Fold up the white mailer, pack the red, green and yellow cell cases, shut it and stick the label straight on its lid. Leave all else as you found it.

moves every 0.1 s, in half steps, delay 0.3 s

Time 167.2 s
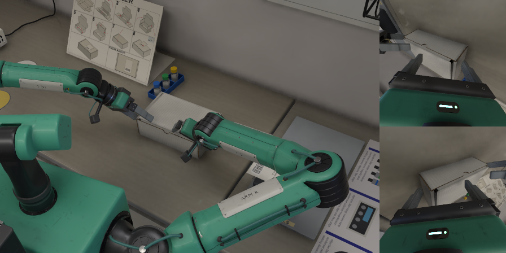C545 R488768510471578555417451525110e560696411 L449761531567574501442552563101e320705526

R502520498 L495456485
R500518498500500500500 L499484494
R500518498
R500514500
R500508498
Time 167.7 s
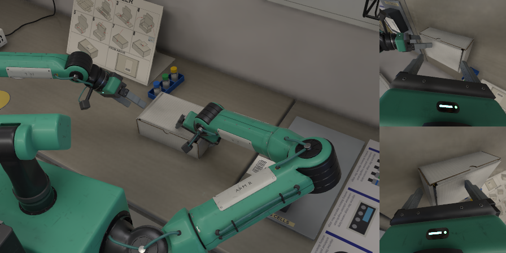C545 R490770515475583550416455531110e557694417 L446744527567574501442552563096e317697523

hold
hold
R505468497486502493484
R509432496475504487468 L504496491498502498500
R506410501472504485500 L528480459487516488500
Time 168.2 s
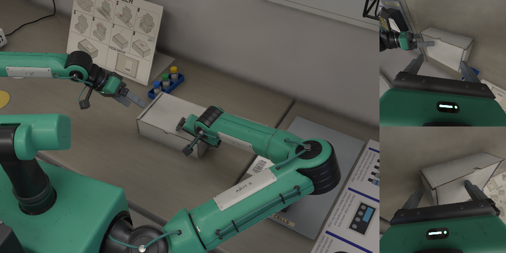C545 R490773515474582551416455531110e557696418 L446744527567574501442552563096e317697523

R504410507470504486482 L556468427477530478500
R499424527468504484500e445444561 L576474413471530469500
R494442548468506484485e431452582 L583486411468522464500
R485464566470506486500e423474598 L584498413467514462500
R481482576473504487485e416494606 L586504412470508465500
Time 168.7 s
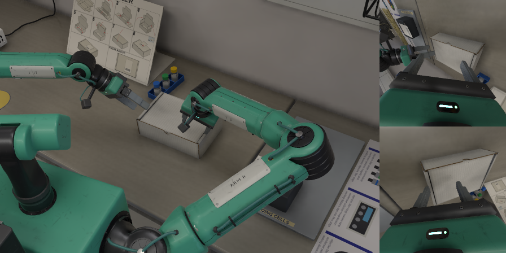C545 R492757516484593534414470541060e552685422 L453741519572568487454561564096e320701526

R482494579473504487500 L588508414480506474500
R485496575475504489500 L591510416490506482500
R489496545486502493500 L597516424501504485500
L605522435509502486500
L611526446516500480500
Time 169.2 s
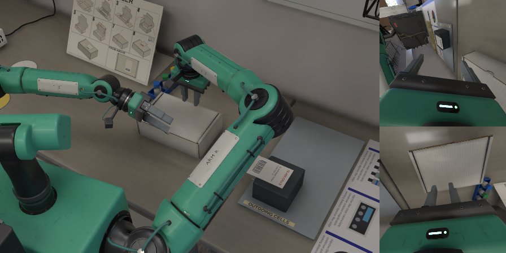C545 R489748533497600506414494550030e531678447 L476741497585538462484586549096e338718532

L616532457521496475500e654382464
L613538472524494470500e660380446
L605536484524492468500e642444446
L564524493516494478500e585496468
L520508500e527504490
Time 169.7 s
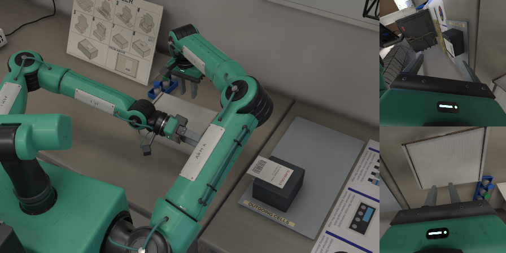C545 R488748539500600500414500551030e523680454 L505747481589526463499582557096e372704530

hold
R496496499
hold
hold
R500498500 L500498498
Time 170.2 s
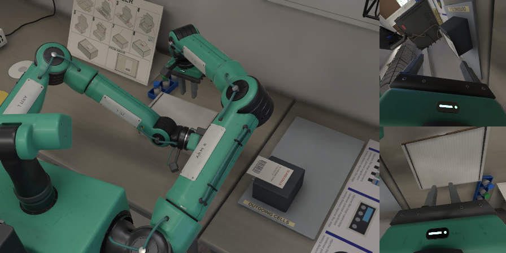C545 R488748539500600500414500551030e523680454 L520752479594516469509574566096e392697522

hold
R500498498
hold
hold
hold
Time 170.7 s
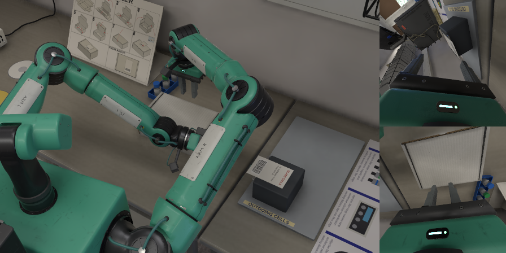C545 R488748540500600500414500551030e523680454 L520752479594516469509574567096e392697522

L505514495479488508481
L511530494458476515463e530504488
L514536491451472519500e536506484
L513536495451470519473e534508485
L513536495449470519500e534512485
L517534494452472516496e534514485
L533524493471484510500e537518482
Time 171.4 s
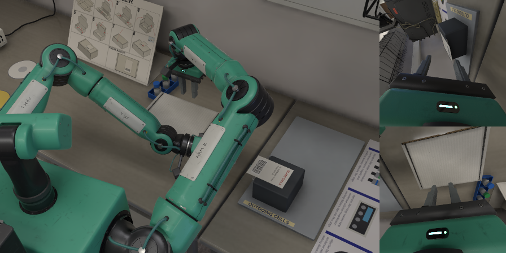C545 R488748539500600500414500551030e524680454 L522757478596518478494588547059e397697520

L549510492491494504496
L547502492
L533498493502500500468
L514498497
L502496500
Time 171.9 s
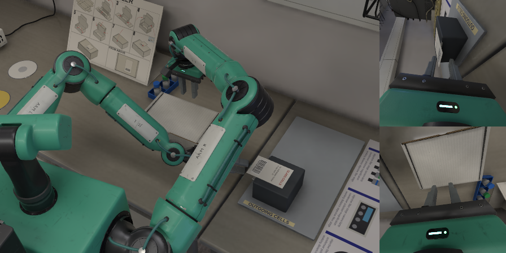C545 R488748540500600500414500551030e524680454 L530765477597524490478597513032e407700515

hold
L500506500
L498492500
L496472501500500502500
L490442502497500496500e482466504
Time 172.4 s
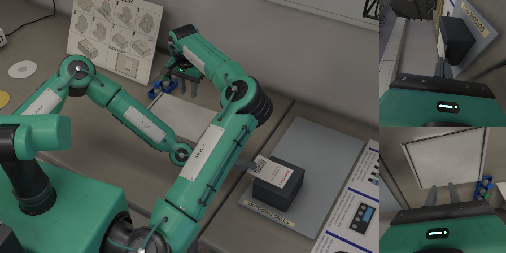C545 R488748539500600500414500551030e524680454 L535763476597522490479597513002e410702513

L486418503494500491500e473468510
L487440499494500493500
L493478497
L498496498
hold
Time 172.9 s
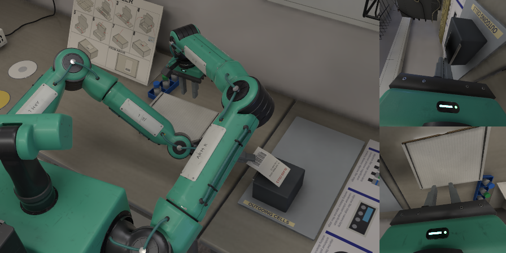C545 R488748539500600500414500551030e524680454 L534753477598519489482598511000e406696514

hold
hold
hold
L496498499
hold
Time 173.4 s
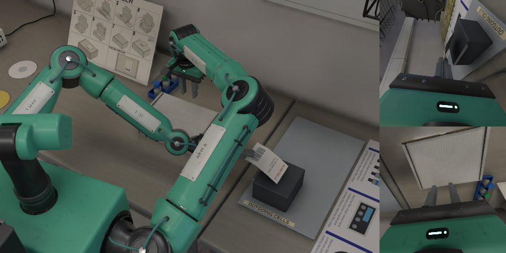C545 R488748540500600500414500551030e524680454 L533750477598518489483598510000e405695514

hold
hold
L464476516501480504500
L430458535502458508500
L417456542504448509500e487366439
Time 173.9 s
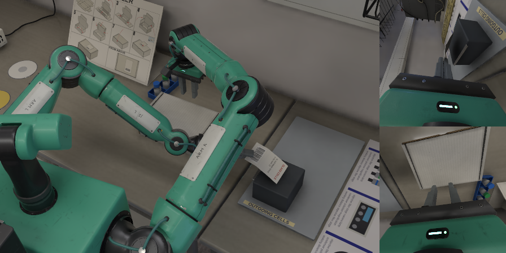C545 R488748539500600500414500551030e524680454 L533750477598518489483598510000e405695514

L421470543506446509500e496392433
L426480546506446507500e503418438
L428488546505446505500
L428492546504446501500e503482483
L425498542502446500500e504506501
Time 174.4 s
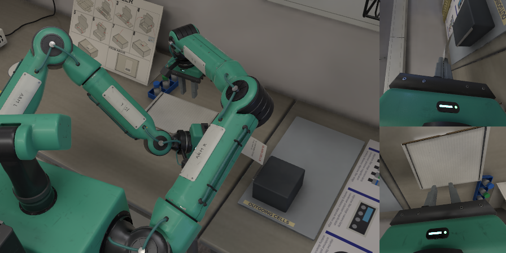C545 R488748539500600500414500551030e524680454 L518742485595523522476597505000e402669503

L424506545500446498500e512510499
L424510545501446494500e518516500
L430514547504446491500e519544523
L438518554506446491500e521560530
L447522560508446488500e529558520
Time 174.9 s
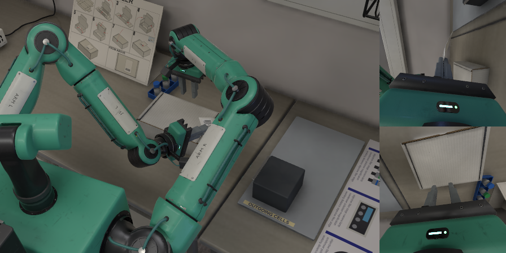C545 R488748540500600500414500551030e524680454 L498741497573523565475597494000e403663497

L454524561510448488500e535552509
L460522562512450487500e536552505
L466526560514452489500
L475538544507464494500
L483550528498476500500
